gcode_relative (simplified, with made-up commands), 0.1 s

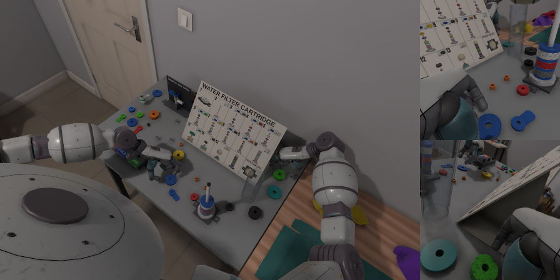R 741 -340 43, -17 3 -99, 18 98 0, 40, tips 22 16 146, 22 99 147, 9 55 93. L 544 138 39, -36 -30 -88, -64 76 0, 34, tips 24 -21 139, 24 -95 140, 9 -54 93. Base. Camera 69 -169 1063, 57 15 -81, 31 -95 4

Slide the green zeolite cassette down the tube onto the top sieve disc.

T1 G91 G1 X0.6 Y-0.4 Z-7.8
T2 G91 G1 X0.0 Y0.0 Z0.0 A0.0 B0.0 C0.0 S33.8
